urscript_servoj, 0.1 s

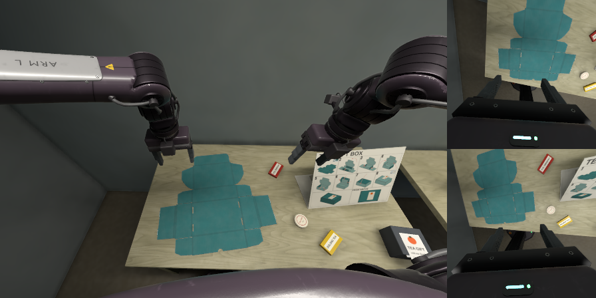R joints -14 115 24 129 -68 25 148, 391 -275 468, 9 18 -98, -5 -98 -18, 78. L joints 120 25 -119 104 -69 23 166, 471 101 419, 0 0 -100, 0 -100 0, 86. Torso joints 934. Base. Camera 135 -10 860, 63 -7 -77, -11 -99 0
servoj([-0.2516, 2.0005, 0.4176, 2.2598, -1.1782, 0.4356, 2.5841]) # right
rq_move(73) # right
servoj([2.1023, 0.4425, -2.0808, 1.8178, -1.2002, 0.3938, 2.8950]) # left
rq_move(56) # left
set_torso([0.934])
set_base([0.000, 0.000, 0.0000])

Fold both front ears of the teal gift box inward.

servoj([-0.1687, 1.7791, 0.2953, 2.3622, -1.2132, 0.2791, 2.5644]) # right
rq_move(166) # right
servoj([2.0464, 0.4868, -2.1158, 1.8822, -1.1502, 0.3142, 2.9054]) # left
rq_move(149) # left
set_base([0.000, 0.000, 0.0004])
